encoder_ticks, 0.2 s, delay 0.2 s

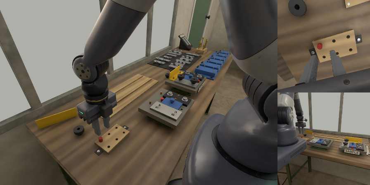R joints -20 44 99 0 37 22, 447 143 76, 0 0 -100, -2 -100 0, 29. Torso joints 535. Base. Camera 157 352 438, 48 -69 -54, -81 -58 2
1817,2552,3170,2045,2469,2293,29,535,0,0,2048

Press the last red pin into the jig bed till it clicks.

1809,2586,3152,2049,2451,2297,29,535,0,0,2048
